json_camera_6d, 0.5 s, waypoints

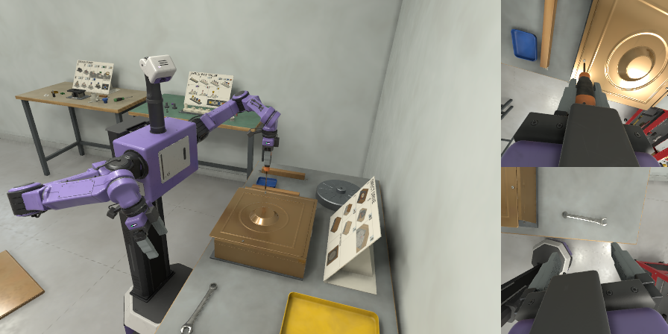R -281 226 969, 34 83 44, -3 47 -88, 94. L 78 -30 1479, -4 88 47, -14 46 -88, 30. Base. Camera 941, 3 -88 -47
{"right": {"position": [-0.281, 0.226, 0.969], "rotation": [0.939, -0.291, -0.183, -0.025, 0.471, -0.882], "gripper": 0.094}, "left": {"position": [0.078, -0.030, 1.479], "rotation": [0.989, 0.100, -0.109, -0.143, 0.456, -0.878], "gripper": 0.030}, "base": [0.000, 0.000, 0.000]}

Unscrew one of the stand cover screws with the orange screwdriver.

{"right": {"position": [-0.281, 0.226, 0.969], "rotation": [0.939, -0.291, -0.183, -0.025, 0.472, -0.881], "gripper": 0.094}, "left": {"position": [0.064, -0.017, 1.430], "rotation": [0.685, 0.369, -0.628, -0.728, 0.297, -0.618], "gripper": 0.000}, "base": [0.000, 0.000, 0.000]}
